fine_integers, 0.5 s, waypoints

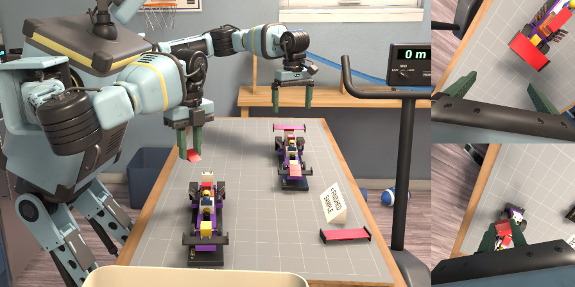R 416 -221 146, 0 1 -100, 63 78 0, 29. L 604 260 142, 0 0 -100, -80 -60 0, 110. Base. Camera 747 -1172 528, -25 91 -34, 96 27 -1
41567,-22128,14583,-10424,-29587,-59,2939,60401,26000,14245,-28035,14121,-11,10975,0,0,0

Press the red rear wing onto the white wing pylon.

41567,-22068,14612,-10430,-29591,-30,36,60398,26048,14232,-28050,14134,-41,10975,1402,-5023,-1455
